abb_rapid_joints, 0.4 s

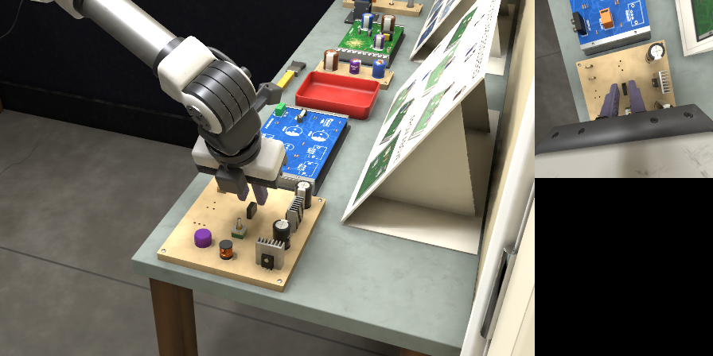R joints -52 105 107 129 114 76 -113, 686 -11 51, 37 21 -90, 49 -87 0, 18. Torso joints 627. Base. Camera 217 -598 612, 53 62 -58, 77 -64 1
MoveAbsJ [-51.8,104.8,107.0,129.3,114.2,75.9,-112.6], vmax, fine, tool0;
g_MoveTo 17.7;
Set_torso [627.1];
Set_base [0.0,0.0,0.0];

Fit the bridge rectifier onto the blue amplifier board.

MoveAbsJ [-51.2,103.2,109.2,128.8,116.6,75.4,-113.4], vmax, fine, tool0;
Set_base [-0.1,0.1,0.0];
